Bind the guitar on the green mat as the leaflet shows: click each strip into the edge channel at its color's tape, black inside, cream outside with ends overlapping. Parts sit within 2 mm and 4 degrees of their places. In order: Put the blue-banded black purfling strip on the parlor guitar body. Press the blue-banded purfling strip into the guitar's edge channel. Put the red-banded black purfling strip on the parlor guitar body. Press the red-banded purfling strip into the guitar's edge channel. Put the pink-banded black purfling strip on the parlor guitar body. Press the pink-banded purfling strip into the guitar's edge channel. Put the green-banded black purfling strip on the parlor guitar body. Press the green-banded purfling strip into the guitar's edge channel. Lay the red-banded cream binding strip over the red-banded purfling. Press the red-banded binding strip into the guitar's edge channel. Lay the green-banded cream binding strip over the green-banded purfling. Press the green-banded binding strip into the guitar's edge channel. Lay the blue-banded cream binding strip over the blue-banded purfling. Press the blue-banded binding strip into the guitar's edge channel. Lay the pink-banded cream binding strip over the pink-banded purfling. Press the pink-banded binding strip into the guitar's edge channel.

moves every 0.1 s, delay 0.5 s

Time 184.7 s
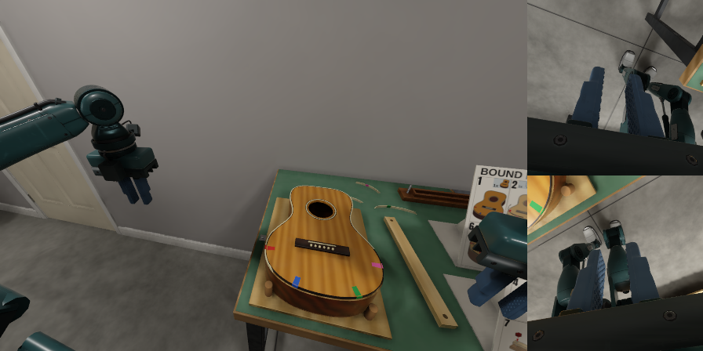C534 R578574282500600500588500453022e634538235 L432578340500600500600500491022e382542287

B489531447
B489532443
B489534441
B488536439
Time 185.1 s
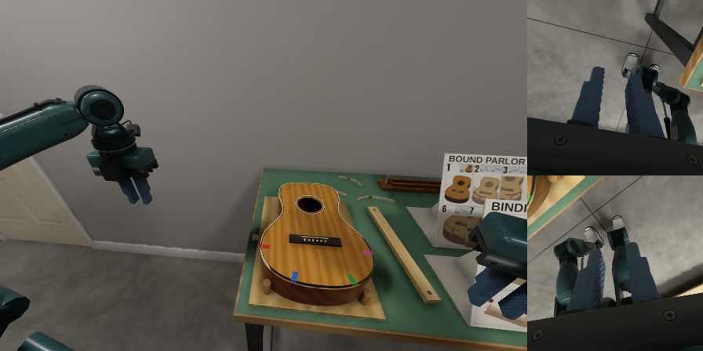C534 R578574282500600500588500453022e632538232 L432578340500600500600500491022e381542289

B488537438
B488538435
B488538434
B487539432
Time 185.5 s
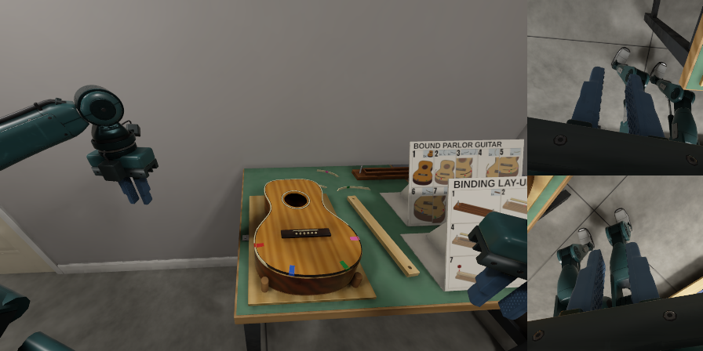C534 R578574282500600500588500453022e632538232 L432578340500600500600500491022e381542289

B487540432
B487541430
B487542429
B486542428
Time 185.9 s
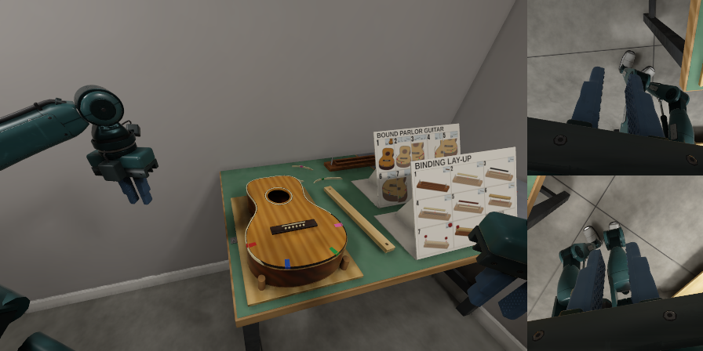C534 R578574282500600500588500453022e632538231 L432578340500600500600500491022e381542290

B486542427
B486542428
B487542428
B487543427
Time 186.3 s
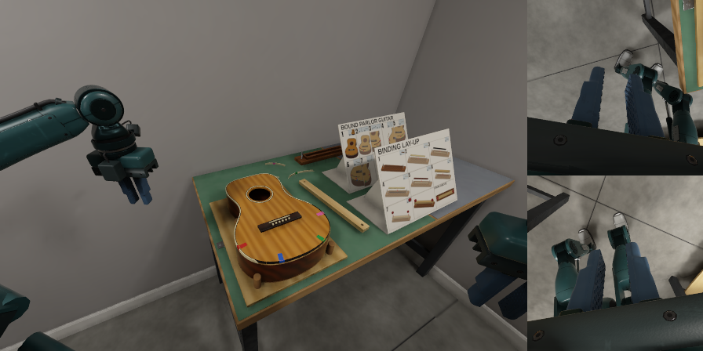C534 R578574282500600500588500453022e632538231 L432578340500600500600500491022e381542290

B487543427
B486542429
B487541430
B487540430
